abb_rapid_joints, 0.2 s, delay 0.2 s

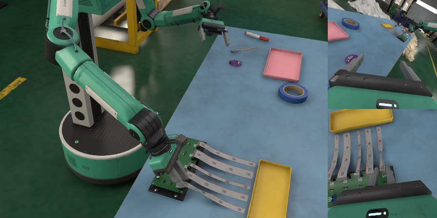R joints 65 63 -82 45 -74 41 -28, 699 -734 49, 54 -1 -84, 0 -100 2, 21. L joints 12 10 -12 105 -115 64 -34, 597 52 101, 42 -85 -32, -82 -51 25, 110. Torso joints 658. Camera 886 -1382 841, -28 74 -62, 94 35 0
T_ROB_R: MoveAbsJ [65.5,62.5,-81.8,44.6,-73.6,41.5,-27.5], vmax, fine, tool0;
T_ROB_R: g_MoveTo 21.4;
T_ROB_L: MoveAbsJ [11.9,9.8,-11.7,104.7,-114.8,63.7,-34.2], vmax, fine, tool0;
T_ROB_L: g_MoveTo 110.0;
Set_torso [658.4];

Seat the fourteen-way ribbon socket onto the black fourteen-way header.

T_ROB_R: MoveAbsJ [65.8,62.8,-82.0,45.1,-73.9,41.7,-27.1], vmax, fine, tool0;
T_ROB_R: g_MoveTo 36.4;
